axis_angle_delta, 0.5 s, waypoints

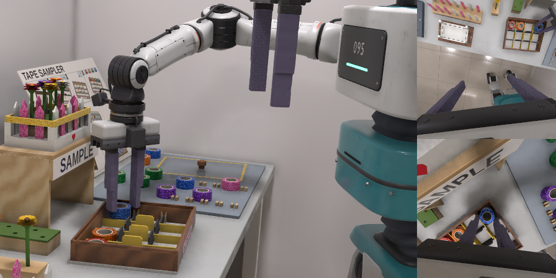R 533 -168 50, 0 0 -100, -85 -52 0, 42. L 345 188 337, 0 0 -100, 0 -100 0, 128. Camera 557 1064 458, -15 -97 -21, -99 14 6

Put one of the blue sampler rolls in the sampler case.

right position: 0.0 0.0 -0.8; rotation: -0.09 -0.66 0.75 0.4; gripper: 5.7
left position: 0.1 0.0 -0.1; rotation: 0.13 0.22 -0.97 0.1
